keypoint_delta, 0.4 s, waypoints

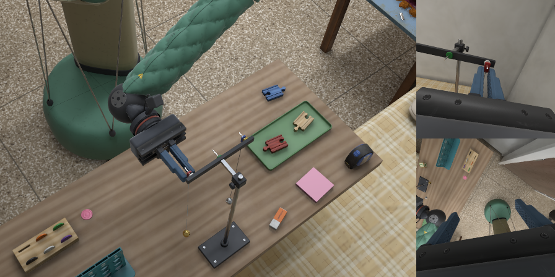R -408 733 586, 0 100 0, -99 0 13, 110. L 7 948 479, 61 0 -79, -79 0 -61, 9. Camera 1312, 5 86 51, 100 -5 0

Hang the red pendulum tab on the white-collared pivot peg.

R500500500501500500501500500 L500500500468500476532500525
